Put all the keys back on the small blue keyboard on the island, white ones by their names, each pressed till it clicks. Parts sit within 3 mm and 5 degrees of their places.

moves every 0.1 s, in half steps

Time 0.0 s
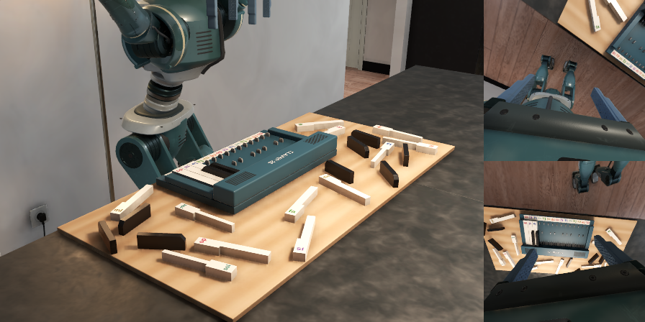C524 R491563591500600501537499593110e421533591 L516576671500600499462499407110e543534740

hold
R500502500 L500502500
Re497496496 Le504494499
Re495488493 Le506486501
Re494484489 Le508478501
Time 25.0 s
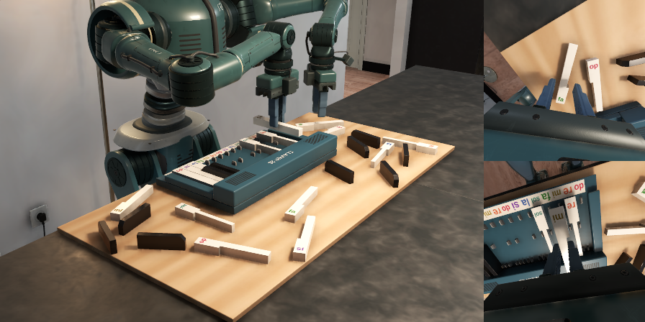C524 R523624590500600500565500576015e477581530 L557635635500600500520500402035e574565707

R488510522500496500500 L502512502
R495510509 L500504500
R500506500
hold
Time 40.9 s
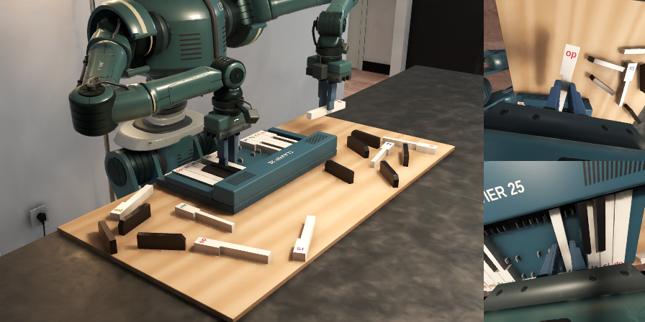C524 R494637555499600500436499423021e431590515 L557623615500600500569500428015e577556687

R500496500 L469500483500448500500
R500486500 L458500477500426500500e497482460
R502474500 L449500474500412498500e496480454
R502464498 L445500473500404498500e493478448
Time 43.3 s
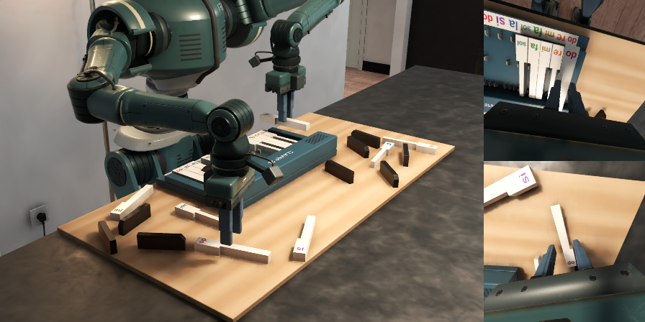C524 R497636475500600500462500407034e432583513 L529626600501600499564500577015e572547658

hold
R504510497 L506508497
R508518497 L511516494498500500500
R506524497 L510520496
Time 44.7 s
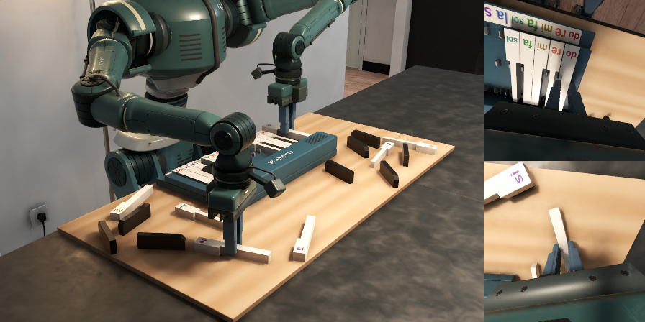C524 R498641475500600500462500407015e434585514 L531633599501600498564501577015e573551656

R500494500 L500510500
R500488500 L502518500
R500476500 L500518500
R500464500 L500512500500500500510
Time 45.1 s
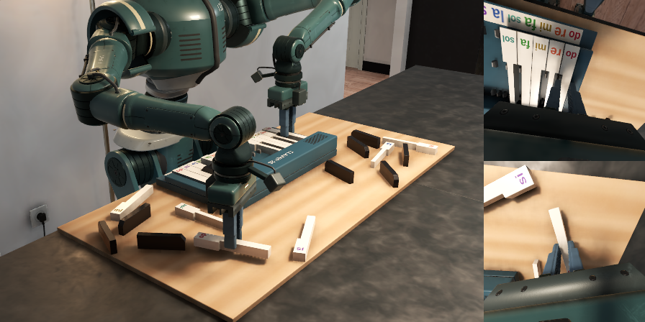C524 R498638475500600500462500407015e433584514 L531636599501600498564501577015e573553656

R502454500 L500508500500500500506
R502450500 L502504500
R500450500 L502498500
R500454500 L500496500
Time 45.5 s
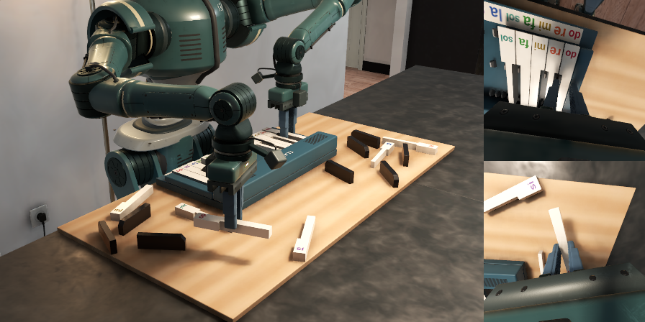C524 R498627475500600500462500407015e433581513 L531636599501600498564501577021e573553656

R500466500 L500484500
R502478500 L500476500e497482505
R500488500 L500482498
L498494498502500502479
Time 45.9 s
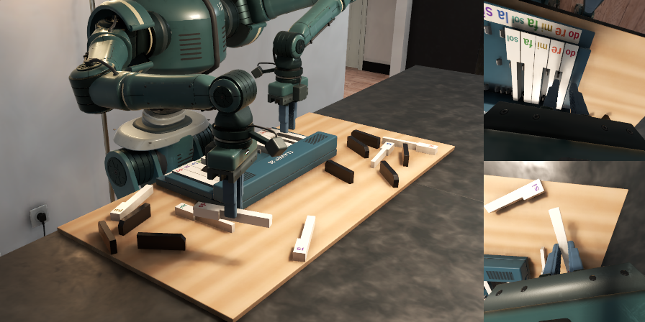C524 R498623475500600500462500407015e434578513 L531633599501600498564501577021e573550656

R500500500 L497500496
hold
L500502498502500500500
L500504500
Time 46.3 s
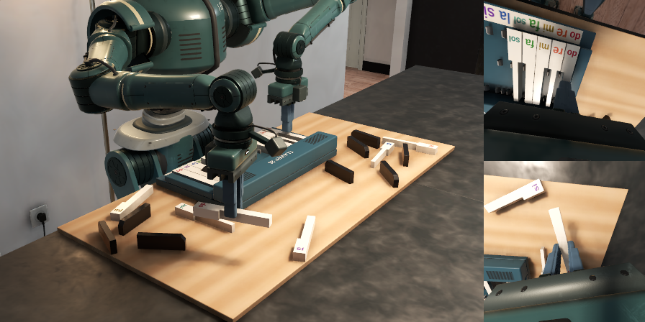C524 R498623475500600500462500407015e434578513 L531633599500600500564500577000e572551655

L500508500
L500512500
L500516500
L500516502
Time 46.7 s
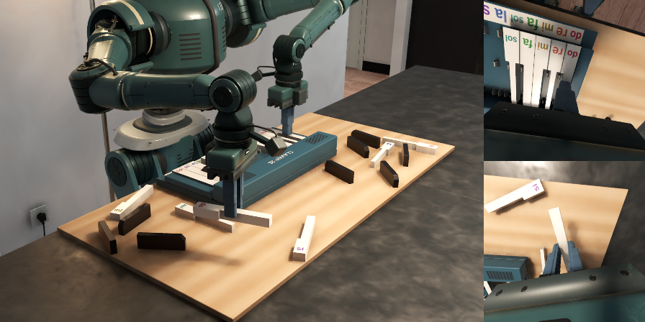C524 R498623475500600500462500407015e434578513 L531635599500600500564500577000e573552655

L500516502
L500516502
hold
hold
L500510502
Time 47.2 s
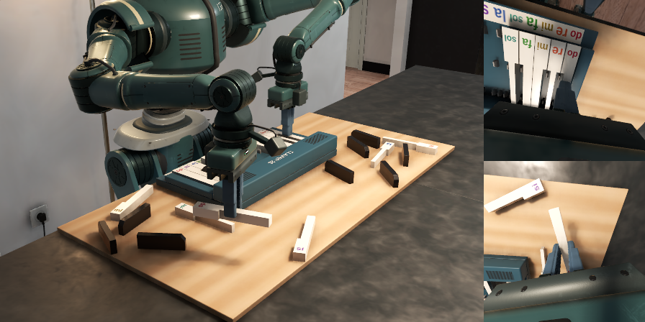C524 R498623475500600500462500407015e434578513 L531635599500600499564500577000e573552655

L500504502
hold
hold
hold
hold
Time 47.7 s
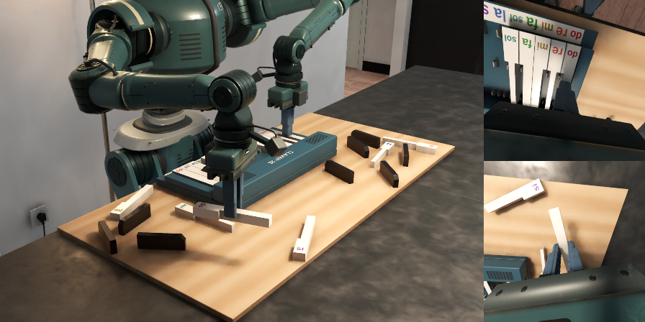C524 R498623475500600500462500407015e434578513 L531635599500600500564500577000e573552655

R501500506 L500492500
R503500518500502500500 L500478500
R503500544500504500500 L504464499
R506500570500506500500 L510460500
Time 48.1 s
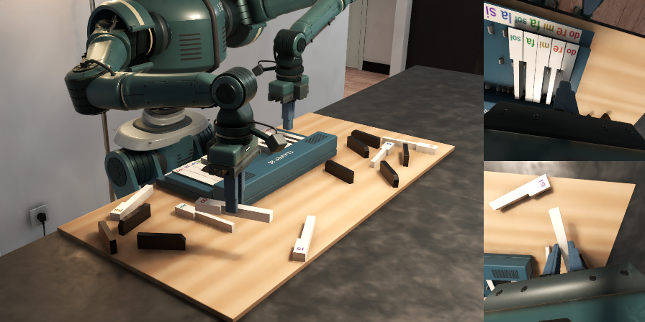C524 R499623481500600500460499408015e432579513 L531630599500600500564500577000e573550656

R509500600500510500500 L531468503500504500500
R510502620502512500500 L558482508500506500530
R512502630502512500500 L589494513500508500500
R510500632502512500500 L612498514500512500500
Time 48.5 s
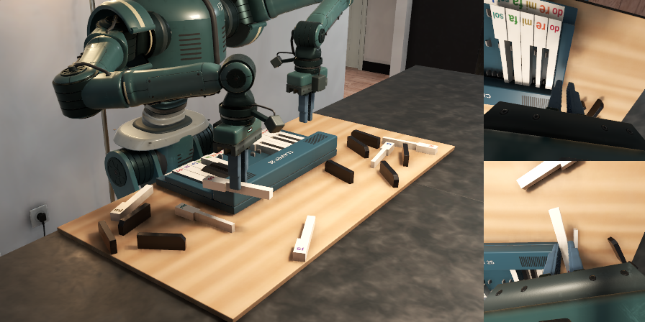C524 R500623506500600499453499412015e426581513 L546627601500600500568500573015e575550665

R511500634502512500500 L622500516500514500500e512514561
R512500632502512500500 L624502515500514500500e509514551
R512500632504512501500 L622506516500512500500e507516539
R513500634504512501500 L614512515500512500500
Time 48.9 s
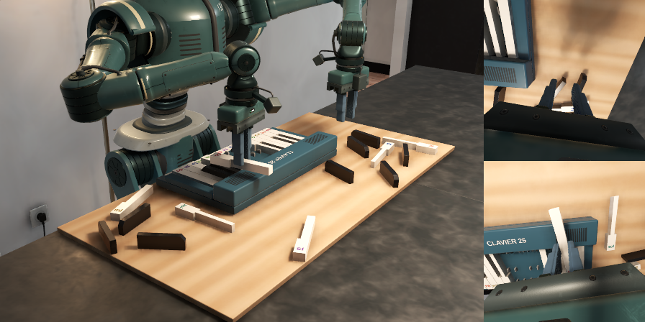C524 R502623533500600500445500416015e429583513 L572627604500600500575501567030e577553676

R513502634502512500500e555506503 L589522511500510500500
R512500632500512500500 L560528508
R511500624502512500500 L531526503500504498500
R509500610502512502500e573496512 L510520500
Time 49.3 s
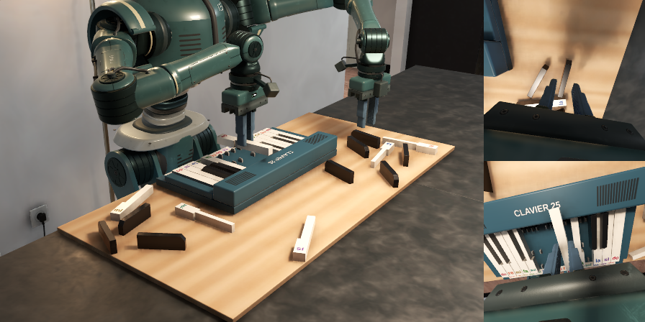C524 R504624560500600500439500421015e443584515 L583632605500600500577500563030e578558678

R506504582e559482510 L500512498
R505508552500506500500e538486508
R502510526 L500500500
R500510510
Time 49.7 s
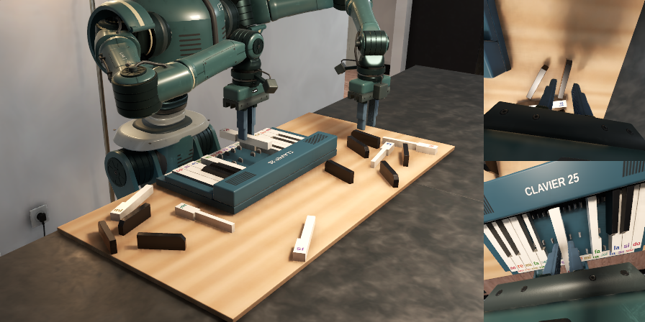C524 R504625570500600500436500423015e452582517 L583633605500600500578500563030e578558678

R500508500
hold
hold
hold
R502510498 L500512498
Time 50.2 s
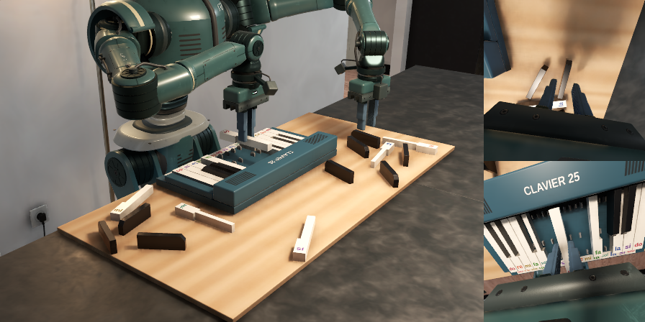C524 R504626569500600500436500423015e452583517 L583633605500600500578500563030e578558678

R503522495 L502524498
R503530495 L502528500
R502530500 L502522500
R500526502 L500516500
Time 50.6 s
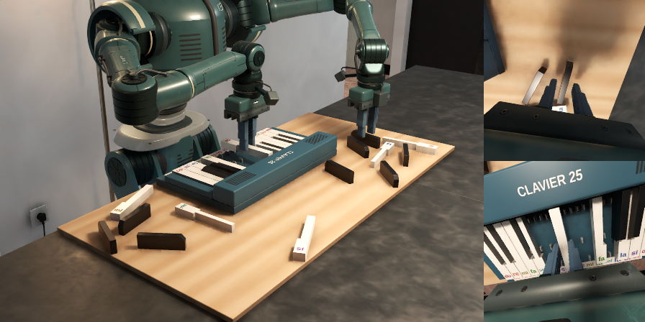C524 R505632569500600500436500424015e451586517 L583639605500600500578500563030e578560677

R500520500 L500510500500500500470
R500516500
R500512500
R500508500
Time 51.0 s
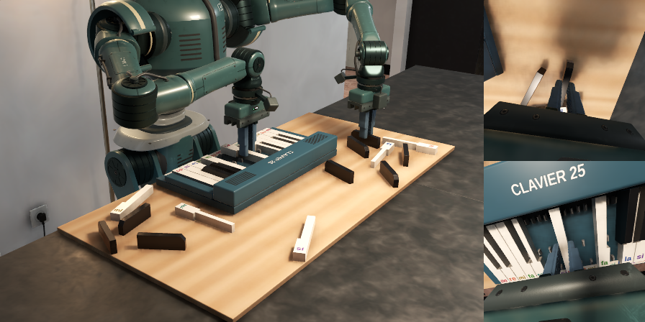C524 R505635569500600500436500424015e451587517 L583639605500600500578500563011e578561677

hold
hold
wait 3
R500508500 L500494500
R500516500 L500488500
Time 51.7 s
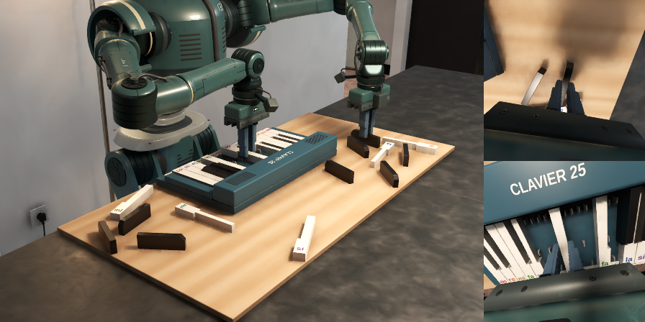C524 R505636569500600500436500424015e450588517 L583639605500600500578500563011e578561677

R500518498 L500476498
R500518498 L500466498
R500516498 L502454500
R500514498 L502450500
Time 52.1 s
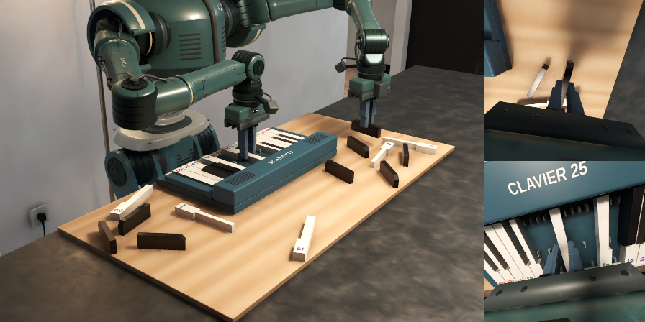C524 R505637569500600500436500424015e450588517 L583631605500600499578500563011e578558678

R500510498 L502450498
R500506498 L500456498
R500504500 L502464498
L500476498
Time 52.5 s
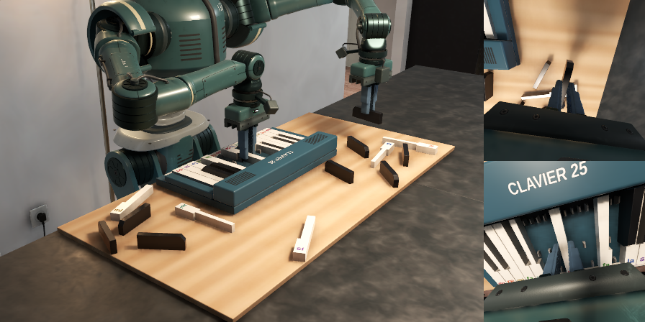C524 R505637569500600500436500424015e451588517 L583622605500600500578500563011e577555679

hold
L500498500
hold
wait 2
R500502500500500500510
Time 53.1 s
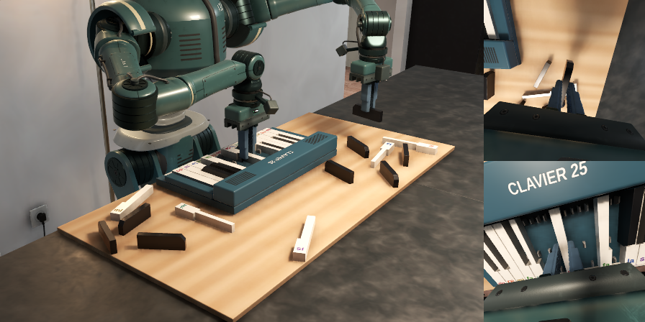C524 R505637569500600500436500424015e451588517 L583621605500600500578500563011e577554679

R500500500500500500506 L500500500
L491498497500498500500
R500498500 L475496494502496502500
R500488500 L438496484502494502500e496486478
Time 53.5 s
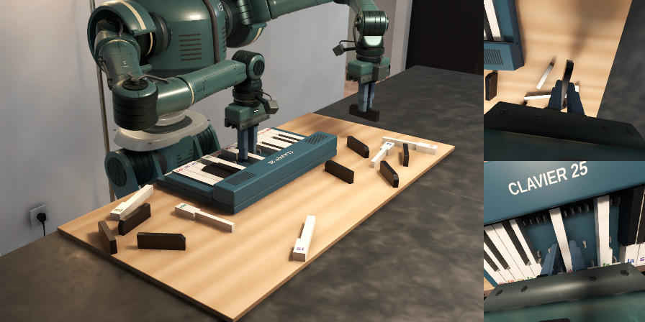C524 R505636569500600500436500424021e451588517 L579621604499600501576500565011e577554678

R500476500 L407498475502490502500e492476467
R500462498 L380500472503488504500
R497456492 L369500469505486503500
R487464474 L365500468505486503500
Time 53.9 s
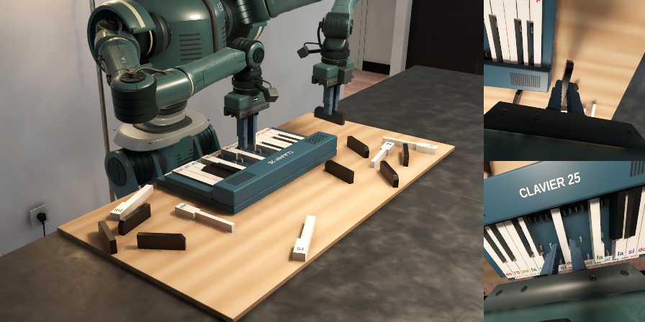C524 R505628568500600500436500423021e451585517 L554621598498600503570499571011e575549669

R478478451500498500519 L371500467505486503500
R462490421 L394504473503488504500
R450496399500498500500 L422512481503490504500
R444500384500496500500 L458516491500494502500
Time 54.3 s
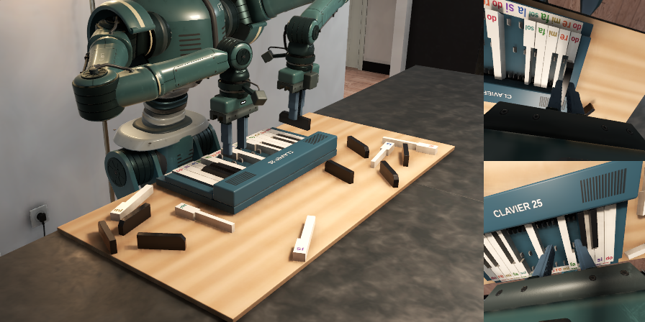C524 R496626550500600500437500422040e434582513 L534623593495600505564499576011e571547655

R443502380 L483514497
R441500378500498500500 L498508500
R441500380500496500500 L502504500
R444500386498496500500
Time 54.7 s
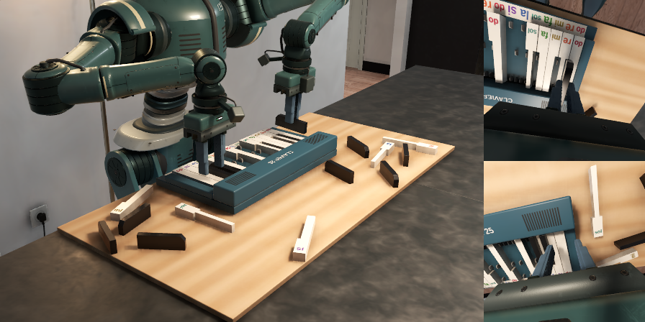C524 R484626525500600501439501421040e412580515 L533624593495600505564500577011e571548653

R450502397498496500500
R463510423
R476520451
R488530476
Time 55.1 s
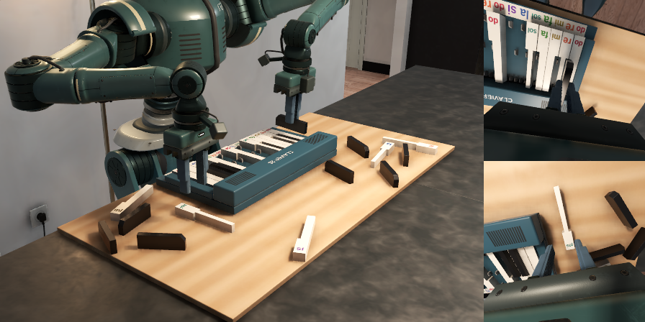C524 R478629510500600500440500420040e403578518 L533624593495600505564499577011e571548653

R497536492
R500534500
R500526500
R500514500
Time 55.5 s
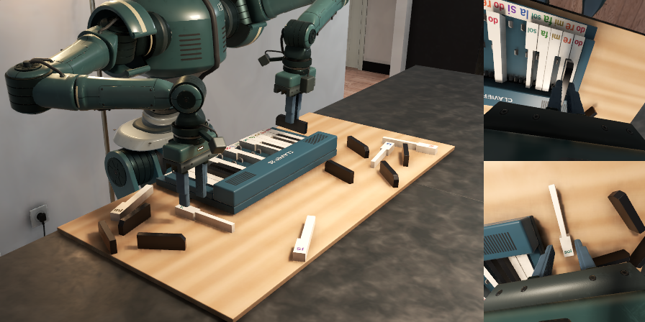C524 R477636510500600500440500420040e402580518 L533624593495600505564499577011e571548653

hold
hold
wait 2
R500510498 L504508497
R499520494 L506514497498500500500
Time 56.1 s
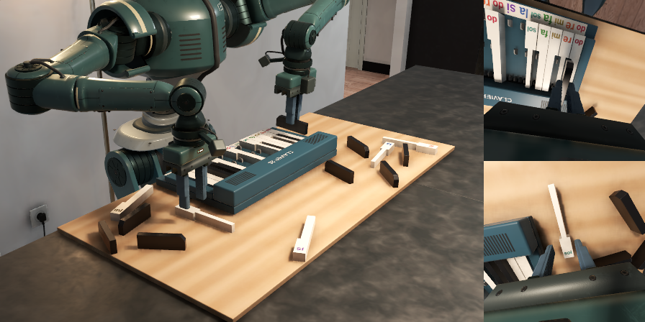C524 R477637510500600500440500420040e402580518 L533625592495600505564500577011e571548653

R499526494 L504520497
R498524498 L500520500
R498516500e500498500 L500520500
R500510500500500500460e500496500 L500516500
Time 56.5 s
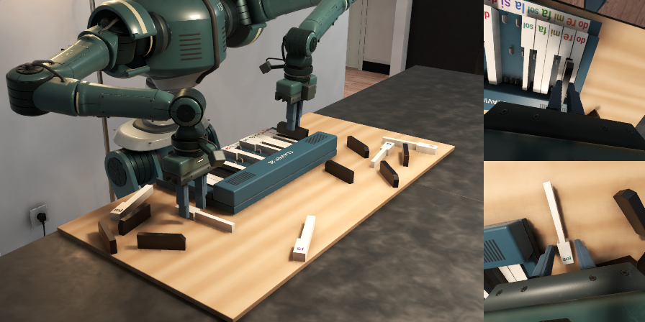C524 R477641509500600500440500420039e402581518 L534629592495600504564500577011e571551653

Re500498500 L500516500498500498500
L500514500495500495500
hold
L500502500
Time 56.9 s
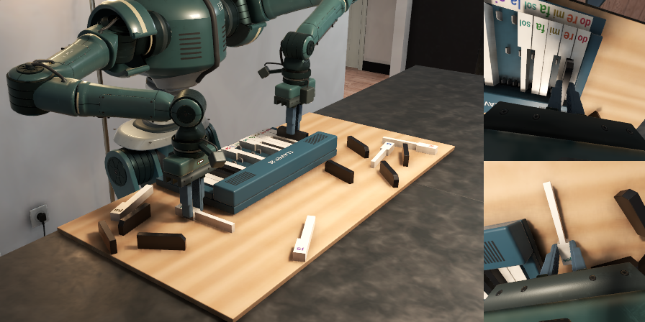C524 R477642509500600500440500420021e402581518 L534631592497600502564500577011e571551652

hold
hold
R500494500 L500506500498500498500
R500486500 L500512500495500497500
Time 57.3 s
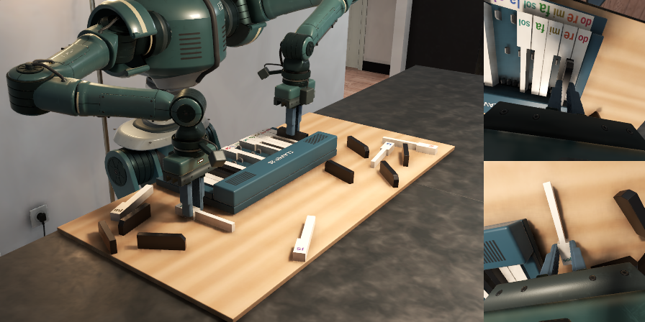C524 R477641509500600500440500420021e402581518 L534632592498600501564501577011e571551652

R500476500 L500516502497500496500
R500464500 L502518502
R500454500 L502518502
R502450500 L502518502
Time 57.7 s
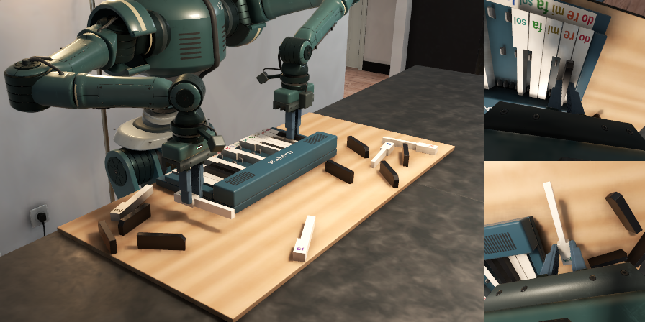C524 R477633509500600500440500420021e402579518 L534635592499600500564501577011e572552652

R502450500 L502514502
R502456500
R502466500 L502508500
R502478500 L502504500e496494499
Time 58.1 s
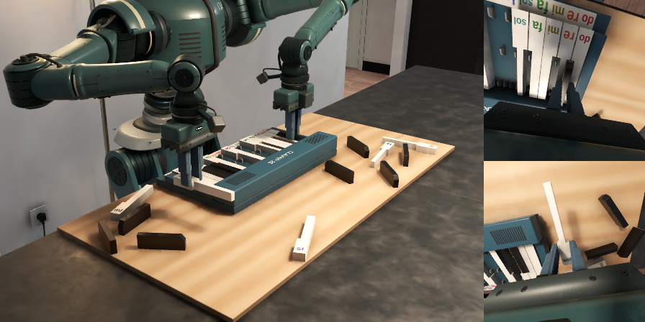C524 R477624509500600500440500420021e402577518 L534635592499600500564500577011e572552651

R502488498e502492498
Re500494500
hold
hold
